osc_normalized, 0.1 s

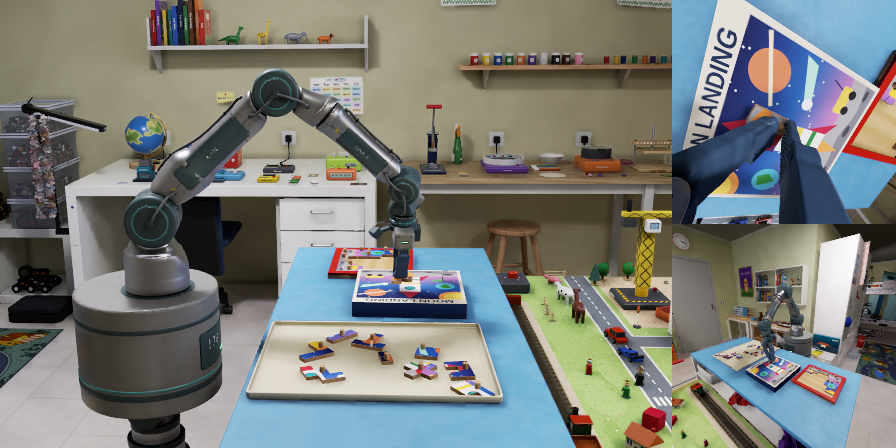R 592 219 883, -6 27 -96, -19 94 27, 9. Base. Camera 753 -1665 1475, -16 96 -24, 99 17 -1

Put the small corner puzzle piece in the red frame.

[-0.072, 0.151, 0.002, -0.001, 0.000, 0.014, 0.81, 0.000, 0.000, 0.000]
